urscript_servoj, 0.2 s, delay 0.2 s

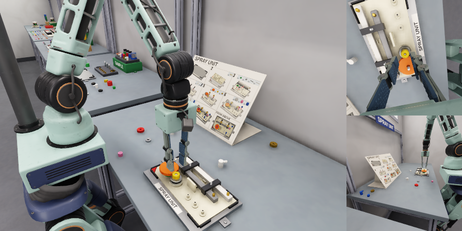R joints -15 24 -70 134 34 43 10, 259 -242 101, 0 -1 -100, -100 -1 0, 32. Torso joints 380. Base. Camera -28 -667 525, 48 74 -47, 83 -55 -1
servoj([-0.2677, 0.4261, -1.2186, 2.3308, 0.6020, 0.7446, 0.1795])
rq_move(197)
set_torso([0.380])
set_base([0.000, 0.000, 0.0000])

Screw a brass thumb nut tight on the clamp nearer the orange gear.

servoj([-0.6737, 0.3563, -1.3982, 2.3468, 0.4873, 0.7949, 0.3841])
rq_move(176)
